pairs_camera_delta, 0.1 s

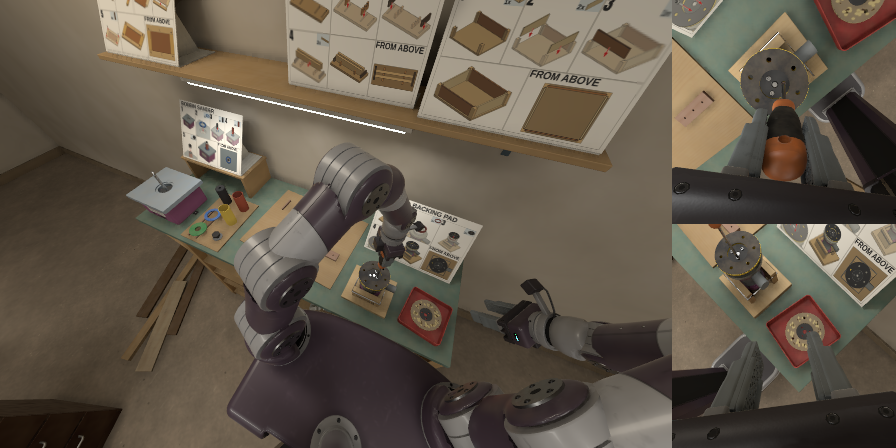R 381 224 577, -29 10 95, 87 -39 31, 44. L 159 111 731, 0 60 80, 19 78 -59, 33. Base. Camera 975, 0 -61 -80

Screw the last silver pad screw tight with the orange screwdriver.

R: position x=+0 y=+0 z=+0 | L: position x=-1 y=+1 z=+1 rotation rx=+0.0 ry=+16.9 rz=+22.3 grip=-32 | base forward=+0 left=+0 turn_left=+0.0
